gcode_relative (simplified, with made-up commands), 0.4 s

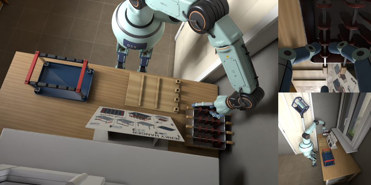R 440 443 167, -1 -10 -100, 86 -51 4, 70, tips 0 -16 147, 14 8 147, -85 49 138. Base. Camera 689 14 993, -32 6 -95, -14 99 10

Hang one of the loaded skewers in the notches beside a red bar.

G91 G1 X0.8 Y6.5 Z-0.3 A-0.1 B0.0 C0.3 S75.1
M100 (middle) -5.4 2.3 -4.4
